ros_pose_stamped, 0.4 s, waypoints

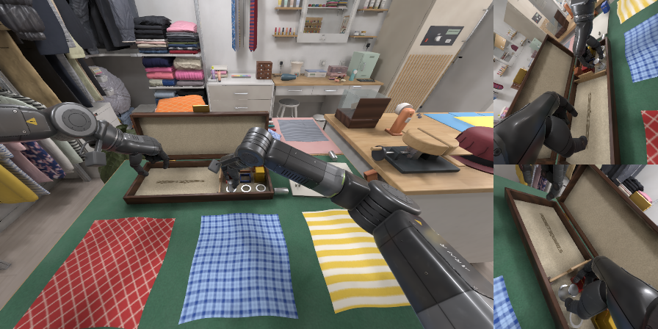R 575 28 859, 0 1 -100, 84 54 0, 20, tips 15 23 125, 15 71 126, 6 44 69, -10 41 61, -22 39 55. L 569 259 927, 15 10 -98, -57 82 -1, 26, tips 15 -19 124, 15 -75 125, 6 -43 74, -10 -40 66, -21 -39 59. Base. Head -3 30. Camera 171 -3 1270, 77 -4 -64, -5 -100 1
right_pose: {position: {x: 0.5746, y: 0.0280, z: 0.8588}, orientation: {x: -0.479, y: -0.878, z: -0.003, w: 0.001}}
right_gripper: {position: 0.0195}
right_thumb: {thumb_x: 0.0152, thumb_y: 0.0230, thumb_z: 0.1245}
right_index: {index_x: 0.0151, index_y: 0.0707, index_z: 0.1257}
right_middle: {middle_x: 0.0065, middle_y: 0.0443, middle_z: 0.0691}
right_ring: {ring_x: -0.0096, ring_y: 0.0409, ring_z: 0.0606}
right_little: {little_x: -0.0217, little_y: 0.0392, little_z: 0.0555}
left_pose: {position: {x: 0.5693, y: 0.2595, z: 0.9269}, orientation: {x: -0.300, y: 0.950, z: 0.024, w: 0.085}}
left_gripper: {position: 0.0257}
left_thumb: {thumb_x: 0.0146, thumb_y: -0.0185, thumb_z: 0.1243}
left_index: {index_x: 0.0151, index_y: -0.0750, index_z: 0.1254}
left_middle: {middle_x: 0.0062, middle_y: -0.0435, middle_z: 0.0744}
left_ring: {ring_x: -0.0102, ring_y: -0.0401, ring_z: 0.0663}
left_little: {little_x: -0.0214, little_y: -0.0392, little_z: 0.0595}
base: {forward: 0.0000, left: 0.0000, turn_left: 0.000}
head: {pan: -0.051, tilt: 0.524}

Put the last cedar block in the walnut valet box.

right_pose: {position: {x: 0.5831, y: -0.0025, z: 0.8988}, orientation: {x: -0.479, y: -0.878, z: -0.002, w: -0.001}}
right_gripper: {position: 0.0198}
right_thumb: {thumb_x: 0.0153, thumb_y: 0.0225, thumb_z: 0.1246}
right_index: {index_x: 0.0150, index_y: 0.0706, index_z: 0.1257}
right_middle: {middle_x: 0.0065, middle_y: 0.0431, middle_z: 0.0740}
right_ring: {ring_x: -0.0097, ring_y: 0.0389, ring_z: 0.0636}
right_little: {little_x: -0.0207, little_y: 0.0391, little_z: 0.0575}
left_pose: {position: {x: 0.5692, y: 0.2594, z: 0.9270}, orientation: {x: -0.300, y: 0.950, z: 0.024, w: 0.085}}
left_gripper: {position: 0.0255}
left_thumb: {thumb_x: 0.0148, thumb_y: -0.0189, thumb_z: 0.1243}
left_index: {index_x: 0.0151, index_y: -0.0746, index_z: 0.1254}
left_middle: {middle_x: 0.0061, middle_y: -0.0434, middle_z: 0.0744}
left_ring: {ring_x: -0.0104, ring_y: -0.0407, ring_z: 0.0664}
left_little: {little_x: -0.0211, little_y: -0.0392, little_z: 0.0595}
base: {forward: 0.0005, left: 0.0006, turn_left: 0.000}
